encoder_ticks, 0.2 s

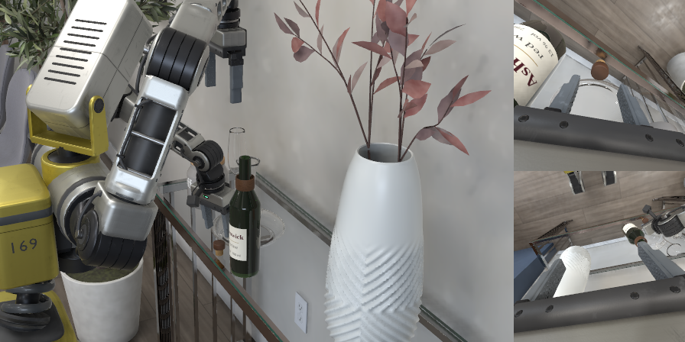R joints 158 2 -119 66 -21 104 -126, 341 2 1238, 0 0 -100, 0 100 0, 110. L joints 98 54 -117 112 -104 68 -97, 434 250 796, 16 7 -99, -37 93 1, 57. Torso joints 334. Camera -185 -1203 1627, 41 82 -39, 90 -44 1
3842,2071,694,2796,1809,3228,610,110,3163,2658,716,3319,866,2821,949,57,334

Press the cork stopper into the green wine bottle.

3841,2071,694,2796,1809,3228,610,110,3158,2658,715,3316,861,2816,949,57,334
